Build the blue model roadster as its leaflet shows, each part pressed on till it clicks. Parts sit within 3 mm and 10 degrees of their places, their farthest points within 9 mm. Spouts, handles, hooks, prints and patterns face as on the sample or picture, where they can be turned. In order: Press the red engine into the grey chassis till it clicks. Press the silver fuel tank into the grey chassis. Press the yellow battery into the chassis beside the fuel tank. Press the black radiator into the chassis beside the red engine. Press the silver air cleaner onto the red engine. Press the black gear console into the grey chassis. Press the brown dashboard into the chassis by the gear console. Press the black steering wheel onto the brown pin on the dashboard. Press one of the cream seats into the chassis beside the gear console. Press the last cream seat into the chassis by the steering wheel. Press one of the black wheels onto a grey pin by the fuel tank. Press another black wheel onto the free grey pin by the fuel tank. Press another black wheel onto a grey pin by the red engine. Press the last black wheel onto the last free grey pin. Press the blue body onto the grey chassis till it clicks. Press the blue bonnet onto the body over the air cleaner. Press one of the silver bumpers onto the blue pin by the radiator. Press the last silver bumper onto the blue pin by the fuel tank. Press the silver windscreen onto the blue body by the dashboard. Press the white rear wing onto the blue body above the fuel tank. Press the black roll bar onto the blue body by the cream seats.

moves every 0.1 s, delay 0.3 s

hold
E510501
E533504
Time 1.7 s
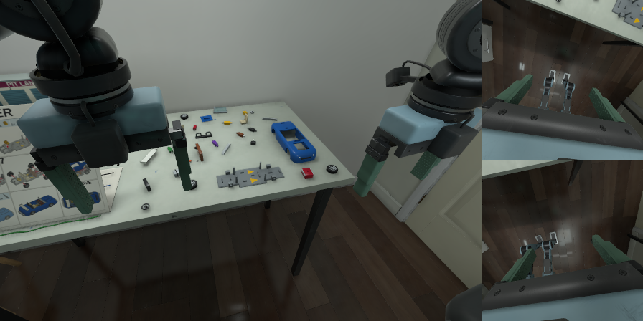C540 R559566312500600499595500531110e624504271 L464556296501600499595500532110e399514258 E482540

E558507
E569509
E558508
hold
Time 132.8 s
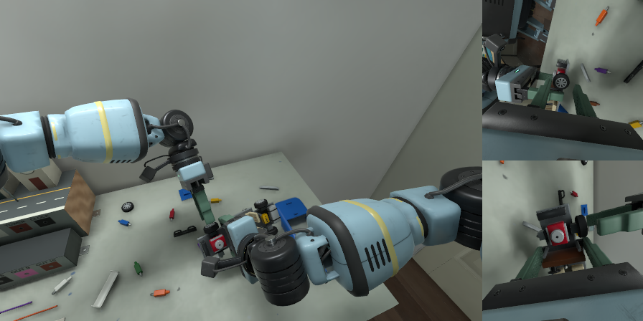C542 R490621314461570560466429561075e586566296 L476608319535574442463568564049e406543297 E500542

R501499504477511510500 L446517525515501508500e479493490
R501499505474512512500e511497496 L444519525515501509500e479495489
R501498506473513512500e510497496 L444518525516500510500e480496489
R501498506473514510500e506499497 L444517526516500509500e480497488
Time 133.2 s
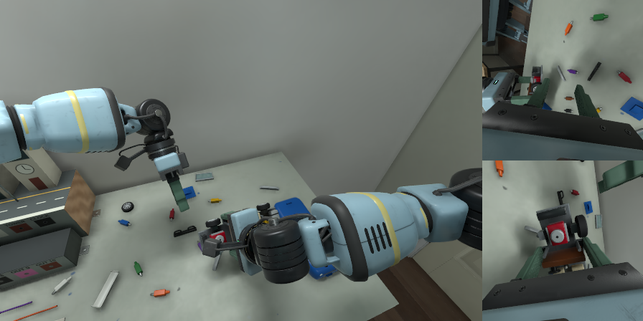C542 R490621315460577550477439576075e588566296 L459611328528584454458554573049e400540294 E500542

R500500504472514508500e502502499 L443518525516501509500e482500489
R500500504472515507500e500504499 L444518525515501509500e483501489
R501498505472515505500 L448515524514500509500
R502498505471515504500 L455513521513500508500
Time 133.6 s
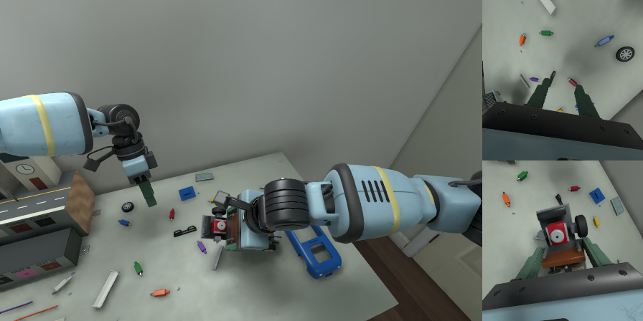C542 R491621318453585522506479598075e593566294 L431620340514596478453526584049e389539288 E500542

R501499504470514502500 L470509514509500505500
R501500504470514501500 L484505507505500503500
R501500505471514499500 L494502503
R501501505471513498500 L499500500
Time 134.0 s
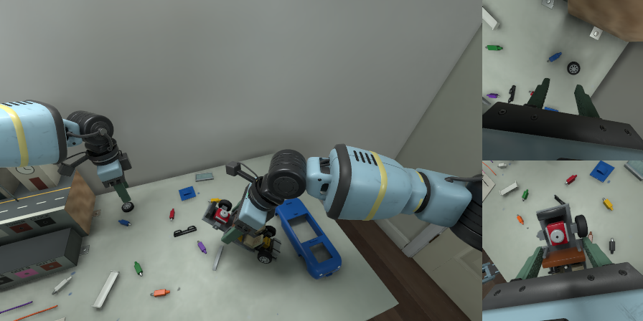C542 R491621320448585495530523593075e590569294 L409627349502600497452503587049e384540285 E500542

R501499505472512498500e483504504
R501499504476511498500e485503503
R500499503484508498500e489503502 L500500500
R500500502491504499500
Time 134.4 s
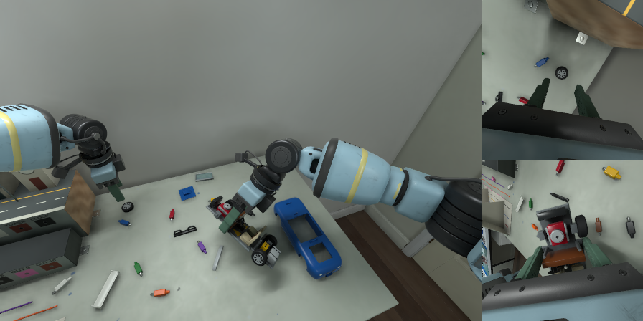C542 R491622322446579472546556570075e585572295 L407627351500600500452500588049e384540284 E500542

hold
R500499500499500500500
hold
hold
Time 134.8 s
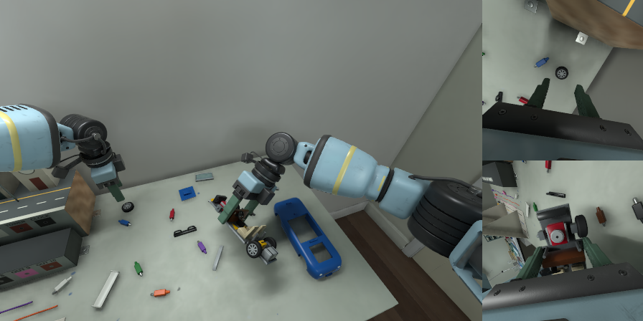C542 R492622324444571458554570546075e580574296 L407628351500600500452500588049e384540285 E500542

hold
L500506499
L500513499
L500520499500501500500
L501523500
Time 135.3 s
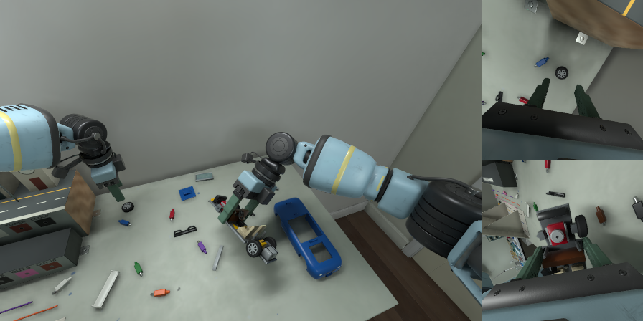C542 R492622324444571458554570546075e580574296 L407628350500600500452500588049e384541285 E500542

L501525499500501500500
L500523500
L500518500
L500513500
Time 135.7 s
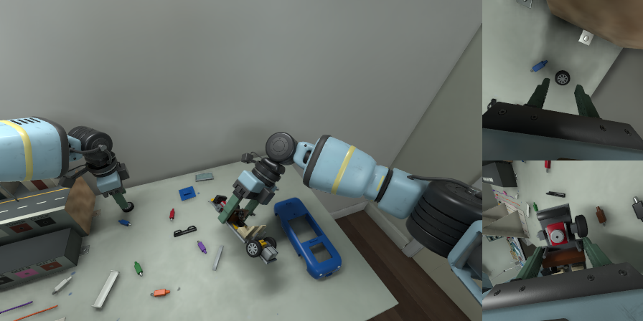C542 R492622324444571458554570546075e580574296 L407637350500600500453500588049e385545286 E500542

L500509500
L500505500
L500502500
hold
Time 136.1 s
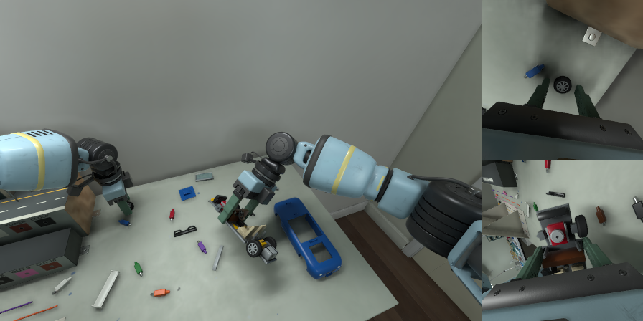C542 R492622324444571458554570546075e580574296 L407645350500600500453500588049e387550287 E500542

L500500500500500500460
L500500500500500500460
L500500500500500500460
L500500500500500500490
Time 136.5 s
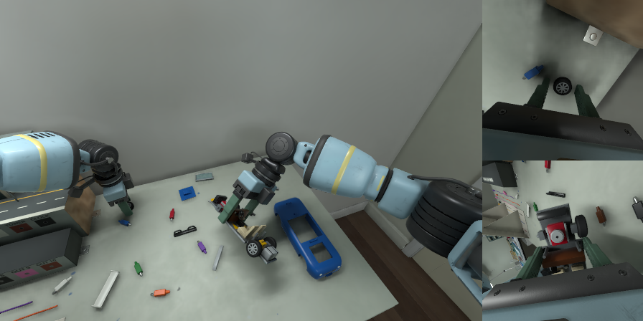C542 R492622324444571458554570546075e580574296 L407645350500600500453500588043e387551287 E500542

L500500500500500500490
L500500500500500500490
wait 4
L501496499
L502490499501501499500
L506479497502504498500
L512470494503508497500
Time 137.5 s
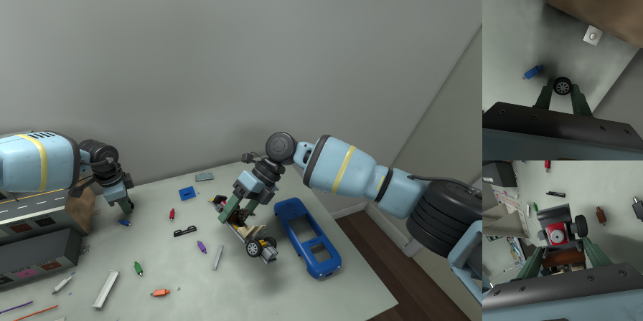C542 R492622324444571458554570546075e580574296 L407645350500600500453500588033e387550287 E500542

L521464490506513496500
L530463486508518494500
L538467483511522493500
L544472480514525493500
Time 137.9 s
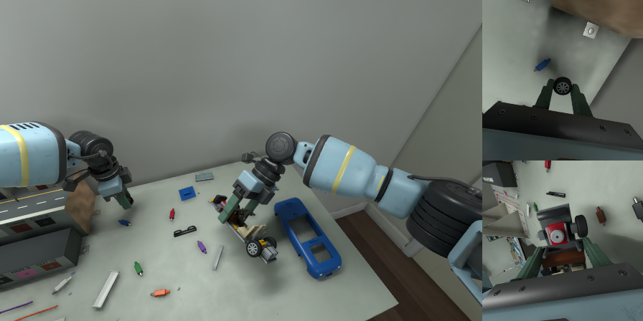C542 R492622324444571458554570546075e580574296 L413633348505600506464496593033e381543282 E500542

L547476478515527493500e486490484
L549478478516528493500
L550479478518528494500
L550479478519526495500
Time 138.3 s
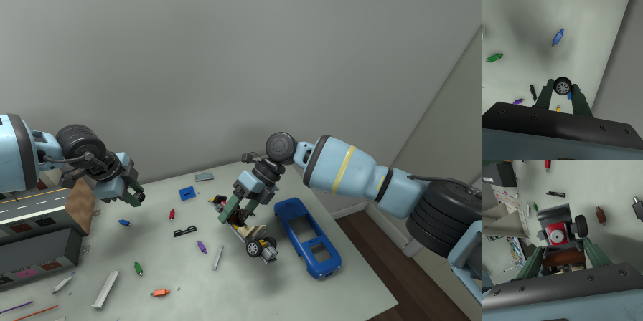C542 R492622324444571458554570546075e580574296 L429621340517597519494482598033e375538276 E500542

L549479477520525497500
L548480478521524498500e502499502
L547482480521522498500e505501506
L544485483519520498500e509505510
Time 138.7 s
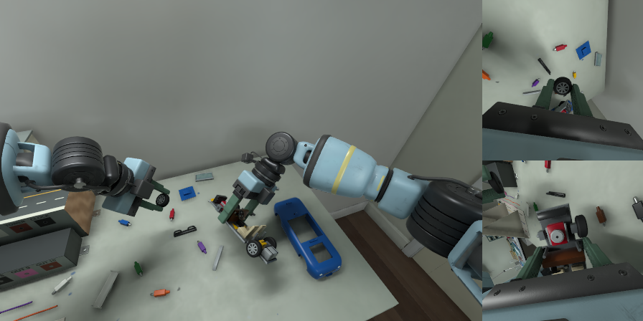C542 R492622324444571458554570546075e580574296 L451611331536587534530455584033e371536272 E500542

L536494491514515498500e511509513
L529503498509510499500e512511515
L521509505505505499500e512512514
L514512509e512510512
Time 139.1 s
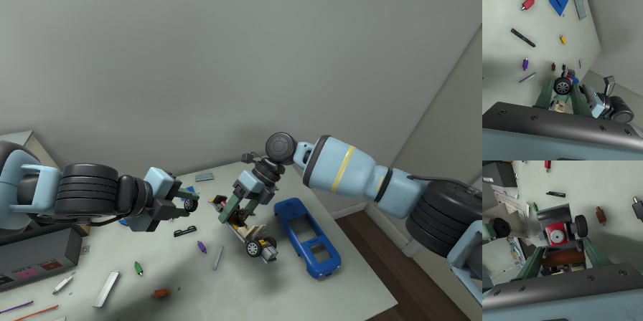C542 R492622324444571458554570546075e580574296 L472604323552573545552432551033e375538276 E500542

L508511507
L504506503
L501502501
hold
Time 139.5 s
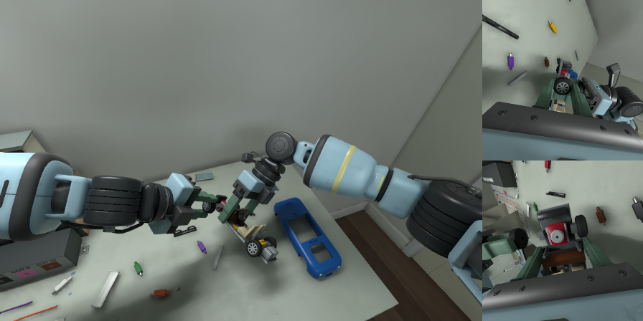C542 R492622324444571458554570546075e580574296 L480609325555570545554429545033e380543282 E500542

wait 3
L501502500
L503504500
L505505501
L505506503
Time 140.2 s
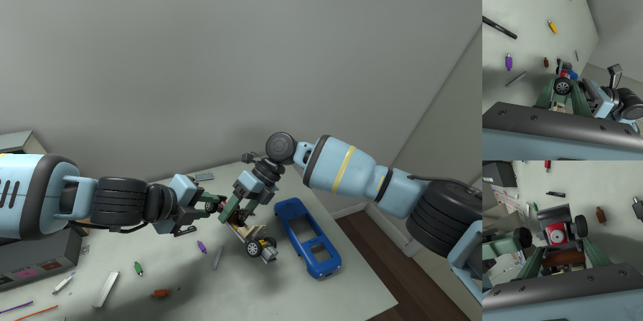C542 R492622324444571458554570546075e580574296 L480609326554571545554429546033e381543282 E500542

R500498499 L505507504
R498497498500499501500 L506507504
R497495497500499502500 L505506504
R494492495500498503500 L505506505
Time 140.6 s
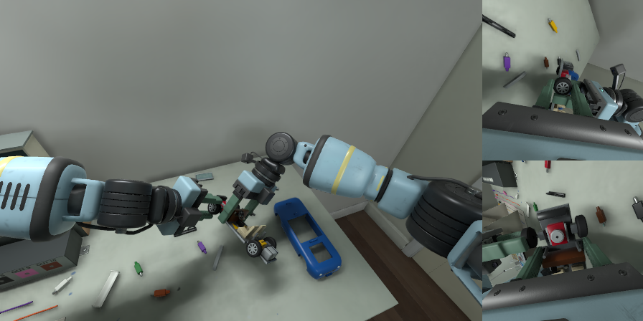C542 R492622324444571458554570546075e580574296 L482612326554571545554429546033e383546284 E500542

R493491494500497503500 L504506504
L503506504500499501500
hold
hold
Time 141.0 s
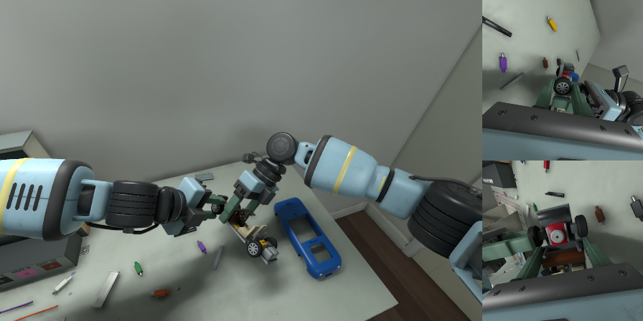C542 R492622324444571458555570545075e580574296 L483613327555570545554429545033e384547285 E500542

R495496497500497502500 L500504501
R497499499500498501500 L498501499500500501510
R499500500 L499500500500500500509
R501500500500500500500 L500500500
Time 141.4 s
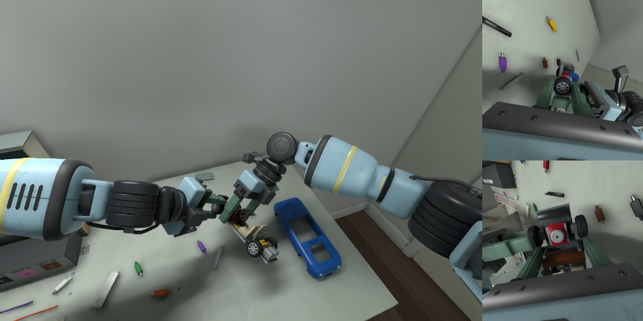C542 R492622324444571458555570545075e580574296 L483613327554571546554429546033e383546285 E500542

hold
hold
hold
hold
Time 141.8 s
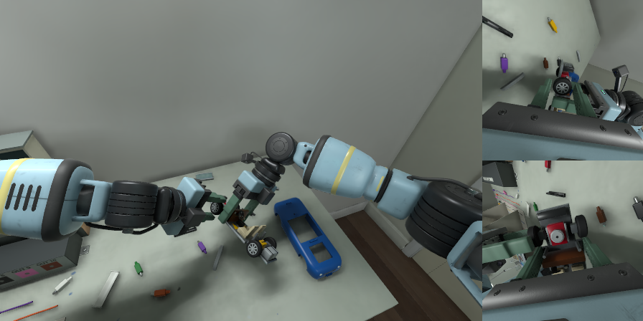C542 R492622324444571458554570546075e580574296 L483613327554571546554429546042e383547285 E500542

L498497498
L495493496
L490490494499499500500
R500500499500499500500 L486489494497497501490
R501500495502497499500 L483493502492493501500e494483494
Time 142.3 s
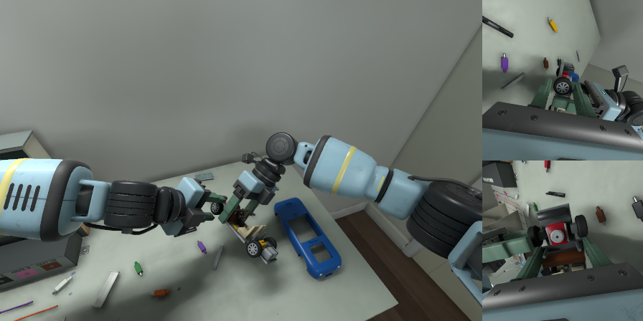C542 R492622324443571458554570546075e580574296 L482612326554571546554429546042e382546283 E500542

R501501490506495499500 L481500511487488501500e501482499
R503504482511490499500 L480509521482482501500e507486505
R505506473515485498500e514492499 L480517529478478502500
R505506466519481496500 L481521533477476503500
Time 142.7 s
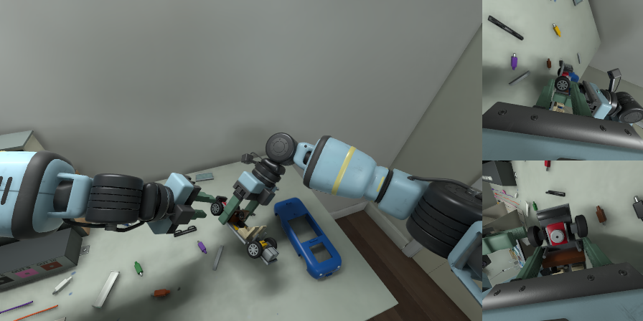C542 R492622322445573458553569549075e581574296 L476608326550575544550434556032e380539281 E500542

R506505462522478495500 L481520534478474504500
R506508460521476494500 L480522533479473506500
R506508460520475494500 L480521534481472507500
R506510460518474493500 L481521534483472507500
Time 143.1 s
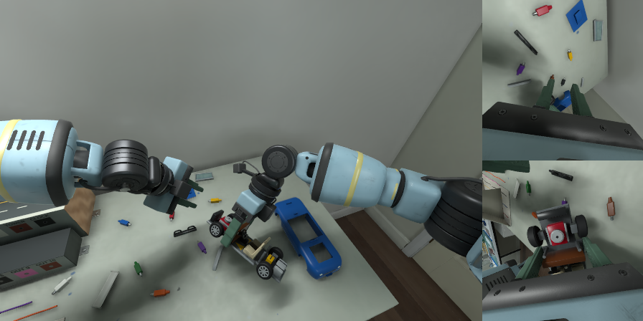C542 R494624310458584467540550577075e587570295 L466616339534589531527459587032e388538287 E500542

R506513461517474491500e486491507 L481520533484472508500
R505517463515474491500e479493508 L482517530486474509500
R505520466513476491500 L484515526489477509500
R504522471511480492500 L489511518493483507500
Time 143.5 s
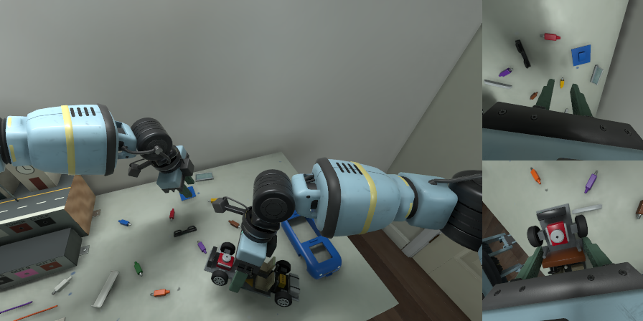C542 R496629292476595482508521598075e585566297 L458625354514598514490488599032e403543296 E500542

R503522477508484493500 L493506511496490504500
R502519485505490495500
R501515493503495497500
R501510498
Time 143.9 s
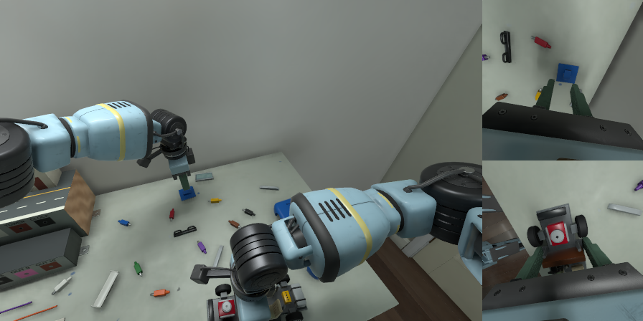C542 R498638278492600496475502597075e575568299 L452631364501600500461500592032e417550300 E500542

R501507500500500500513 L500500501
R500503500500500500500
hold
hold
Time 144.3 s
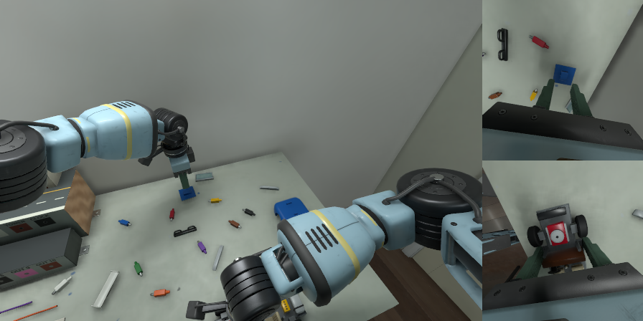C542 R499644275496600499468500595075e573570298 L451631364500600500460500592032e418550301 E500542

hold
hold
hold
R500496500
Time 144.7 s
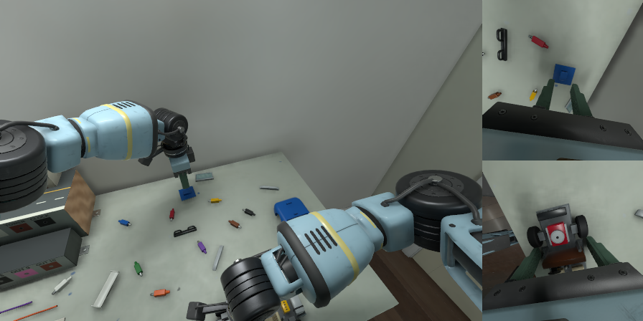C542 R499645275496600499468500595088e572570298 L451631365500600500460500592032e418550301 E500542

R500492500
R500484500
R500476500500500500517
R502470502500502500500
R505467505500505500500e507477503
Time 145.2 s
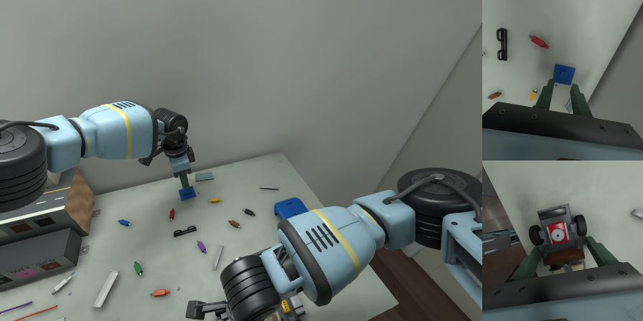C542 R499641275496600499468500595088e572568299 L451631365500600500460500592032e418550301 E500542

R511470513500511500500
R518477522499518499500
R526487530499526499500
R530494537499531499500
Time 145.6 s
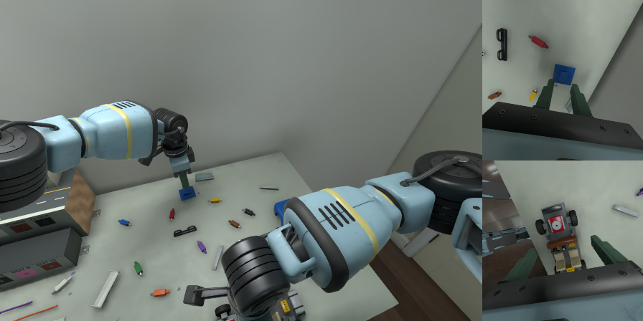C542 R501627278496600500477499597105e577560300 L451631365500600500460500592032e418550301 E500542

R533499540499534499500
R534500540499534499500
R534500541500534499500
R533501541500535499500e523496489
